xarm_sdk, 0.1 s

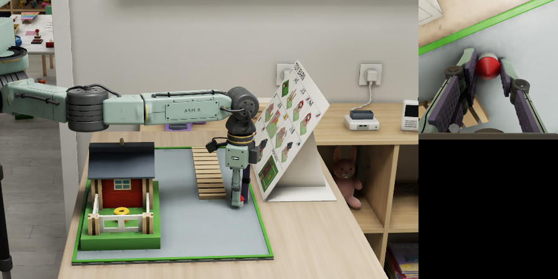R 858 -93 33, 0 0 -100, -16 -99 0, 27. Base. Camera 971 -1671 815, -11 92 -37, 99 13 2
arm.set_servo_cartesian([858.1, -93.2, 33.1, 179.8, 0.0, -9.5])
arm.set_gripper_position(194)
base.move(0.0, 0.0, 0.0)

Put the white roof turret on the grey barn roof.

arm.set_servo_cartesian([858.1, -93.2, 43.1, 179.9, 0.0, -9.4])
arm.set_gripper_position(3)
base.move(-0.3, 0.2, 0.0)
